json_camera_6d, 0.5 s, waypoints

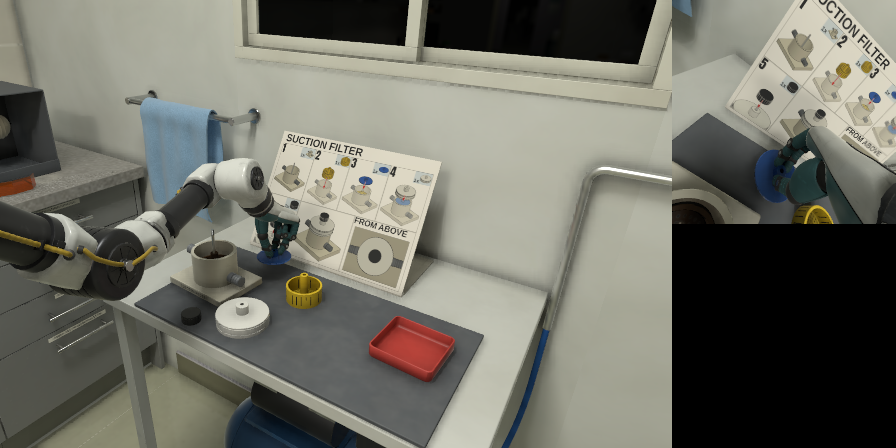R -137 57 1047, -5 91 42, 56 -32 76, 9, tips 15 35 124, 24 59 125, 6 59 125, -10 42 56, -22 42 51. Base. Camera 568, 4 -91 -42
{"arm": {"position": [-0.137, 0.057, 1.047], "rotation": [-0.824, -0.270, 0.498, 0.564, -0.322, 0.760], "gripper": 0.009, "thumb": [0.015, 0.035, 0.124], "index": [0.024, 0.059, 0.125], "middle": [0.006, 0.059, 0.125], "ring": [-0.010, 0.042, 0.056], "little": [-0.022, 0.042, 0.051]}, "base": [0.000, 0.000, 0.000]}

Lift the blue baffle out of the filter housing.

{"arm": {"position": [-0.136, 0.096, 1.067], "rotation": [-0.794, -0.285, 0.537, 0.607, -0.316, 0.729], "gripper": 0.000, "thumb": [0.016, 0.045, 0.121], "index": [0.023, 0.054, 0.124], "middle": [0.006, 0.055, 0.123], "ring": [-0.010, 0.043, 0.056], "little": [-0.021, 0.041, 0.052]}, "base": [0.000, 0.000, 0.000]}
